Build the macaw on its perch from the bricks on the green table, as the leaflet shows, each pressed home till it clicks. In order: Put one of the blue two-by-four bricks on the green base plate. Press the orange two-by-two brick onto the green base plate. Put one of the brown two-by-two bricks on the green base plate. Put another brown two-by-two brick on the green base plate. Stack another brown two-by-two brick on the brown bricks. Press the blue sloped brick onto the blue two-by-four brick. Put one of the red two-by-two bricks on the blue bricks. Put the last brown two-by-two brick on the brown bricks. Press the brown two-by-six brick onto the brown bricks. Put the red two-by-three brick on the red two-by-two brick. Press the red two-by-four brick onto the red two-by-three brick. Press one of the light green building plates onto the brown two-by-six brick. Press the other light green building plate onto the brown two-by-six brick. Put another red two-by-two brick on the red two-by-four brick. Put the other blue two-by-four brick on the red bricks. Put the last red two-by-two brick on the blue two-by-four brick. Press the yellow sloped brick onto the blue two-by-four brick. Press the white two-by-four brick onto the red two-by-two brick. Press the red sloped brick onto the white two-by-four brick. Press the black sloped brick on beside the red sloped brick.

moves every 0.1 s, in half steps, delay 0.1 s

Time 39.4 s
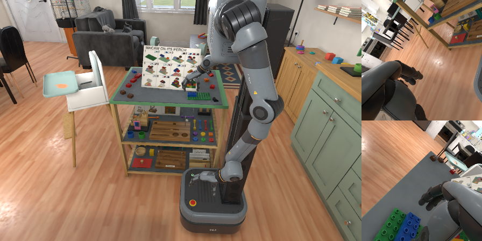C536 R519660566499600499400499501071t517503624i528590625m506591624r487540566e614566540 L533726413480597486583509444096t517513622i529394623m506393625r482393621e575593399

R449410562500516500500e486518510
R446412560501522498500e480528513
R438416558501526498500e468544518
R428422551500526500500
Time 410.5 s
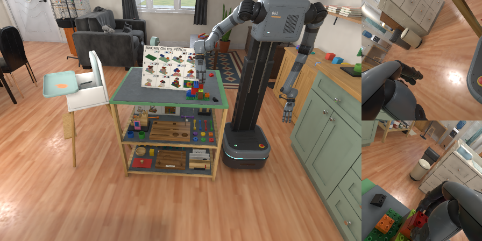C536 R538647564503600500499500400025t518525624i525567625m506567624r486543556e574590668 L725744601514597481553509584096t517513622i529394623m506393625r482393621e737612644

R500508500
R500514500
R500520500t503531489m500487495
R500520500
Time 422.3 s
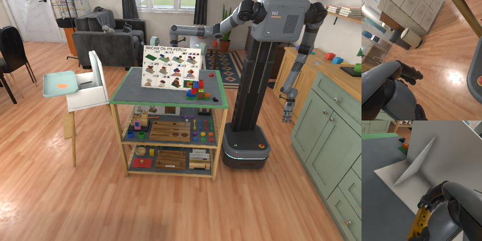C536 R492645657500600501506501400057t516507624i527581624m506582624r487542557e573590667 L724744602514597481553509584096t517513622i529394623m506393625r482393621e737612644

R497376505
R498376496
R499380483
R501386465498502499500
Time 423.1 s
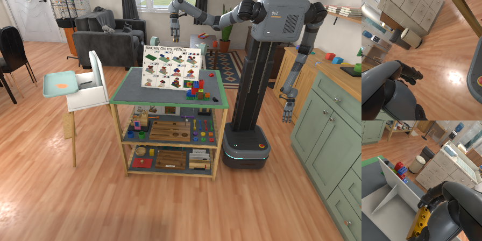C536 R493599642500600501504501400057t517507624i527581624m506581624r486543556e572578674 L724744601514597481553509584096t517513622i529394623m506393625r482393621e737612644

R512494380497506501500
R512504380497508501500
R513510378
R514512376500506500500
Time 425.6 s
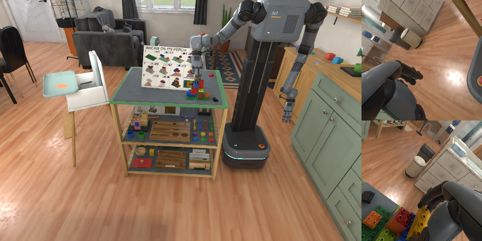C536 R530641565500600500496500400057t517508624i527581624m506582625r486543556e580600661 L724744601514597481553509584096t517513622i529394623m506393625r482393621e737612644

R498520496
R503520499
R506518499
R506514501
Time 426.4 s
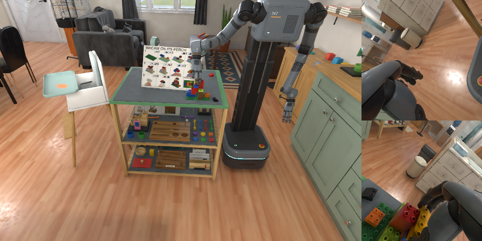C536 R531646565501600499496499400057t517508624i527581624m506582625r486543556e582601661 L724744601514597481553509584096t517513622i529394623m506393625r482393621e737612644

R500506493
R499504490
R499502490
R500500493
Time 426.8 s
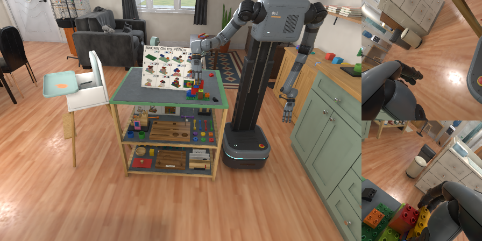C536 R531647564500600499496499400057t516507623i527581625m506581625r486543556e581602660 L725744602514597481553509584096t517513622i529394623m506393625r482393621e737612644

R501500498
R501502503
R500506504
R498510503
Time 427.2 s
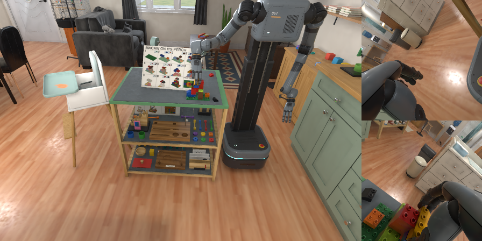C536 R531647564500600499496499400057t516507623i527581625m506581625r486543556e581602660 L724744601514597481553509584096t517513622i529394623m506393625r482393621e737612644

R499514502
R499516502
R499516502
hold
R499516502
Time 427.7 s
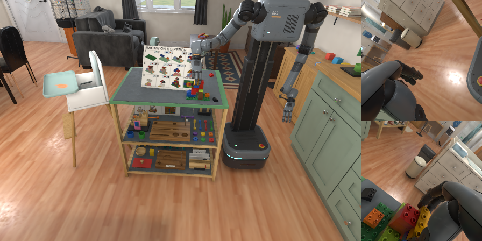C536 R531647564500600499496499400057t516507623i527581624m506581625r486543556e582602660 L725744602514597481553509584096t517513622i529394623m506393625r482393621e737612644

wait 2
R499522502
R499528502
R499528502
R499528502502500497500
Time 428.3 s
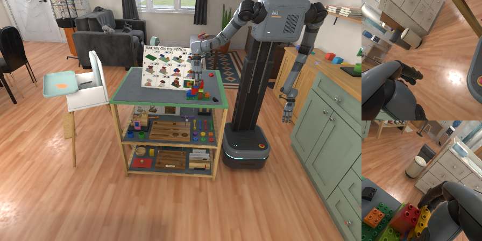C536 R531648564500600499496499400057t516507623i527580624m506581624r486543556e582602660 L725744602514597481553509584096t517513622i529394623m506393625r482393621e737612644

R496530502503500492500
R496530502502500489500
R498528503502500501500
R501528503503500514500
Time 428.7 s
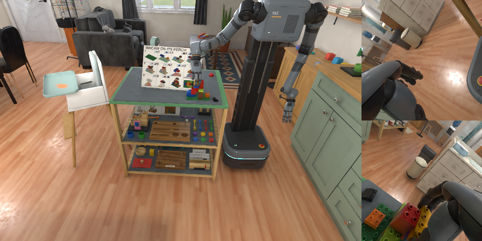C536 R531648564502600499496499400057t516506623i527580624m506580624r486543556e580602659 L725745602514597481553509584096t517513622i529394623m506393625r482393621e737612644

R501526503503500507500
R498524503501500494500
R496512502501500491500
R496498502501500494500
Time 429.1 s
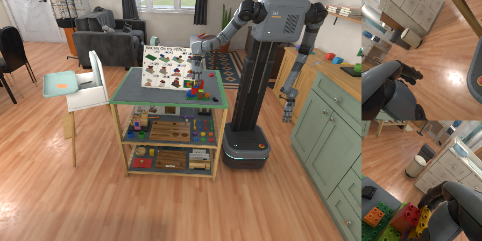C536 R531648564499600499497499400057t516507623i527580624m506580624r486543556e582602660 L725745602514597481553509584096t517513622i529394623m506393625r482393621e737612644

R496498502
R498498503
hold
hold
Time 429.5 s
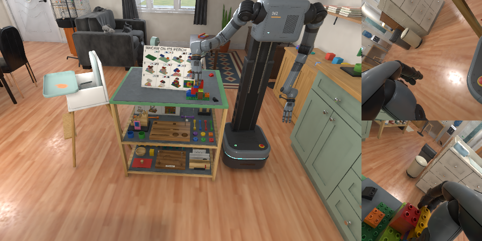C536 R531648564500600500497500400057t516507623i527580625m506581624r486543556e581602660 L725744601514597481553509584096t517513622i529394623m506393625r482393621e737612644

hold
Rt502526497i499488498m500488497
Rt500509500i500496500m500496499
Rt500499500i500501500m500501500
Rt500499500i500501500m500501500
Rt500499500i500502500m500502500
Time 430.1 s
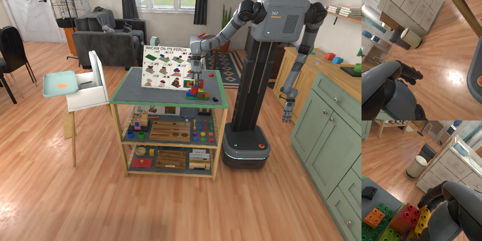C536 R530648564500600500497500400061t516504623i527582625m506582624r486543556e581601660 L724744601514597481553509584096t517513622i529394623m506393625r482393621e737612644

Rt500499500i500502500m500502500
Rt500496500i501506500m500506500r500499502
Rt501495500i501507500m500507500r500499505
Rt501498500m500506500r500499505
Rt501502500r500499505
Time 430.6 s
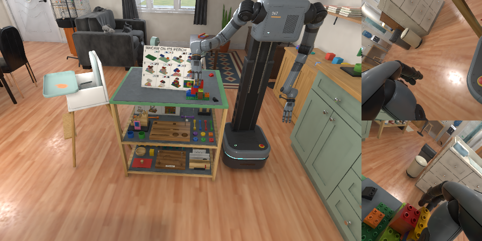C536 R530648564500600500497500400072t516500623i527589625m506589624r487542560e581601660 L724744601514597481553509584096t517513622i529394623m506393625r482393621e737612644

R500498500i500501500r500499505
R500488500r500499504
R499472502r500499503
R491450511
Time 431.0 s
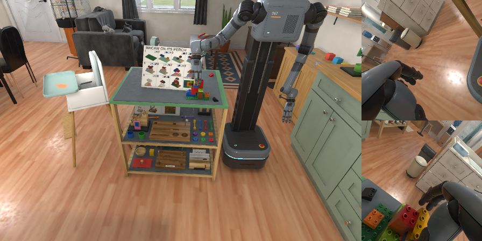C536 R530646564501600500497500400072t517502623i528590625m506591624r487541565e581601660 L724744601514597481553509584096t517513622i529394623m506393625r482393621e737612644

R481432526
R466424547500504500500
R451420564500510500500
R444422574500520500500
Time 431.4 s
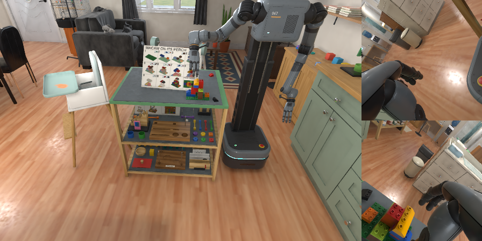C536 R525631571500600500494500400072t517502623i528590625m506591624r487540566e578597664 L724744601514597481553509584096t517513622i529394623m506393625r482393621e737612644

R444424574500528500500
R446428570501534498500e508488514
R448432569501536498500e508512495
R446436568500540500500e504510493
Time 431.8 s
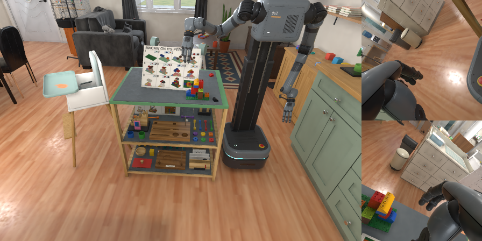C536 R513615587500600500473500404072t517502623i528590625m506591624r487540566e579591669 L724744602514597481553509584096t517513622i529394623m506393625r482393621e737612644

R443438568500542500500e498494503
R441444572500544500500
R439450570502544501500
R435458570502546501500
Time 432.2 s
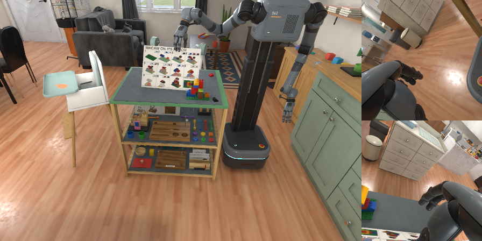C536 R500602602500600499445499417072t517502623i528590625m506591624r487540566e579591669 L724744602514597481553509584096t517513622i529394623m506393625r482393621e737612644

R433466569500548500500e479508484
R430478570500548500500e476514478
R427488567502548501500e475500487
R424494568502548501500
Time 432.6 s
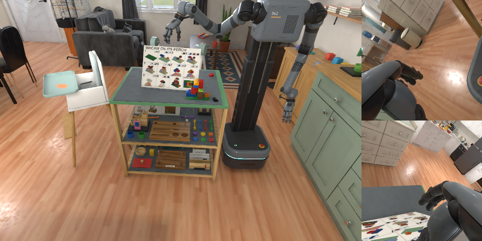C536 R485596617501600499419500441072t517502623i528590625m506591624r487540566e575591668 L724744601514597481553509584096t517513622i529394623m506393625r482393621e737612644

R426498569502548501500
R426500569502548501500
R423502570502548501500
R425502571501546503500
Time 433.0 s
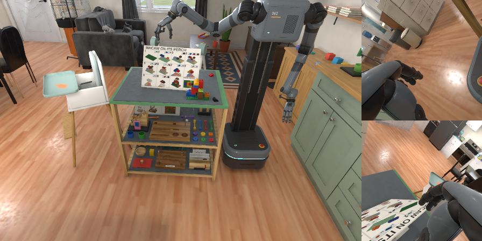C536 R469595632501600499403501474072t517502623i528590625m506591624r487540566e569588666 L724744601514597481553509584096t517513622i529394623m506393625r482393621e737612644

R425502574501546503500
R425502574503546502500
R425502574503544502500
R423502577502542501500
